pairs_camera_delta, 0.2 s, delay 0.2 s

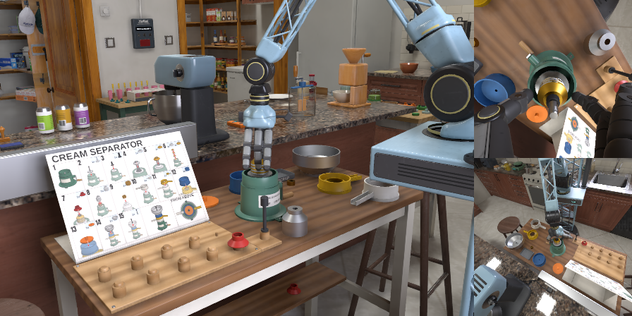R 72 4 1427, 1 97 25, -13 25 -96, 73, tips 0 -50 176, 30 121 160, 0 47 178, -30 123 158. Base. Camera 573, -3 -96 -28

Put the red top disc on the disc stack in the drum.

position x=-2 y=-29 z=-13 grip=+1 index index_x=+0 index_y=+4 index_z=-3 middle middle_x=+0 middle_y=+0 middle_z=+0 ring ring_x=+0 ring_y=+1 ring_z=+0 | base forward=+0 left=+0 turn_left=+0.0
